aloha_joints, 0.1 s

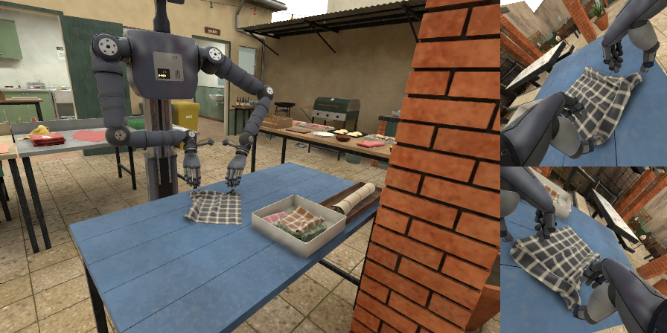R joints 13 4 -93 92 -26 -100 108, 248 60 70, 7 0 -100, 95 -30 7, 44, tips 15 17 124, 21 76 125, 4 76 125, -13 77 122, -27 79 110. L joints 30 61 -90 104 17 -10 31, 333 202 69, 2 -8 -100, -60 80 -8, 45, tips 15 -17 124, 21 -76 125, 4 -76 125, -13 -77 121, -27 -79 109. Torso joints 915. Base. Camera 1284 -370 529, -77 55 -32, 56 82 4
[0.520, 1.073, -1.566, 1.817, 0.293, -0.176, 0.537, 0.46, 0.015, -0.017, 0.124, 0.021, -0.076, 0.125, 0.004, -0.076, 0.125, -0.013, -0.077, 0.121, -0.027, -0.079, 0.109, 0.223, 0.078, -1.631, 1.609, -0.462, -1.748, 1.891, 0.46, 0.015, 0.017, 0.124, 0.021, 0.076, 0.125, 0.004, 0.076, 0.125, -0.013, 0.077, 0.122, -0.027, 0.079, 0.110, 0.915, 0.000, 0.000, 0.000]

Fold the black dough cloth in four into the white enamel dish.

[0.490, 1.079, -1.482, 1.873, 0.282, -0.276, 0.589, 0.47, 0.015, -0.017, 0.124, 0.021, -0.076, 0.125, 0.004, -0.076, 0.125, -0.013, -0.077, 0.121, -0.027, -0.079, 0.109, 0.252, 0.092, -1.614, 1.667, -0.433, -1.799, 1.875, 0.46, 0.015, 0.018, 0.124, 0.021, 0.076, 0.126, 0.004, 0.077, 0.126, -0.013, 0.077, 0.122, -0.027, 0.079, 0.109, 0.915, 0.000, 0.000, 0.000]
